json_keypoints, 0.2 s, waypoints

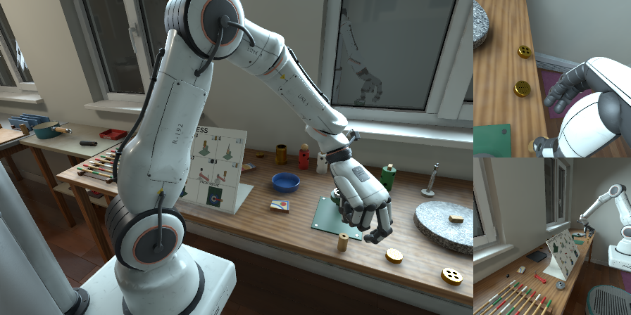R 433 -359 892, -1 2 -100, -54 -84 -1, 56, tips 22 28 177, 34 105 178, 9 105 178, -14 57 94, -30 56 85. Base. Camera -170 -321 1397, 78 42 -46, 44 -90 -7
{"arm": {"points": [434.3, -361.7, 1012.5, 454.0, -327.5, 893.0, 413.0, -390.9, 891.9], "thumb": [21.6, 28.3, 176.7], "index": [33.5, 105.4, 178.1], "middle": [8.8, 104.8, 177.8], "ring": [-14.1, 57.3, 93.9], "little": [-30.2, 55.6, 84.9]}, "base": [0.0, 0.0, 0.000]}

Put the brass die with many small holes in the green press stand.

{"arm": {"points": [433.0, -405.9, 996.7, 454.5, -375.1, 876.6, 409.3, -435.5, 876.7], "thumb": [21.7, 28.0, 176.8], "middle": [8.8, 105.8, 178.0], "ring": [-14.1, 57.4, 94.5], "little": [-29.9, 56.4, 84.6]}}
